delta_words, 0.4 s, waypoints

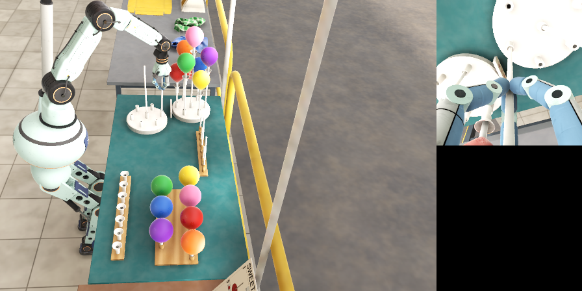R -194 1214 1864, 0 100 0, -70 0 71, 2, tips 0 -8 146, 7 5 146, -10 6 146. Base. Camera 1435, 5 65 76, 100 -8 0

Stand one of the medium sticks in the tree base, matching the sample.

R down 5 near 1 tipaway 0 close 2t500510495i488494492m513493492
